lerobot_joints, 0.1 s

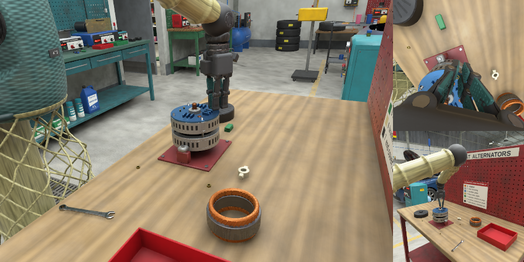R joints 117 34 50 97 -70 -65 19, 786 -171 150, 0 -1 -100, 53 -85 1, 9. Torso joints 700. Camera 802 -954 424, -10 90 -42, 100 9 -4
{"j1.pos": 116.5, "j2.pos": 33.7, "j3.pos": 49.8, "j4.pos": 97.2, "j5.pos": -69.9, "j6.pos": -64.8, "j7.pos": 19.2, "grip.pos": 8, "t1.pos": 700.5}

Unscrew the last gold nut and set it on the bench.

{"j1.pos": 114.6, "j2.pos": 34.9, "j3.pos": 53.0, "j4.pos": 97.8, "j5.pos": -72.0, "j6.pos": -66.6, "j7.pos": -6.4, "grip.pos": 6, "t1.pos": 700.9}
